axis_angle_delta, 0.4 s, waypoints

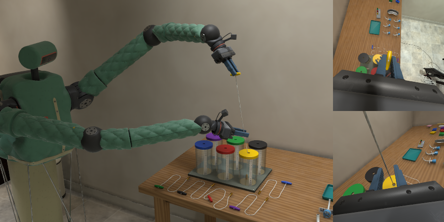R 1012 532 257, 59 76 -29, 79 -61 0, 29. L 978 493 551, 63 5 -78, 9 -100 0, 13. Camera 1930 -906 922, -67 67 -31, 72 70 -4

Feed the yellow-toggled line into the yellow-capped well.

right position: -1.2 -1.2 -0.1; gripper: 0.0
left position: 0.0 0.1 -0.3; gripper: 0.0
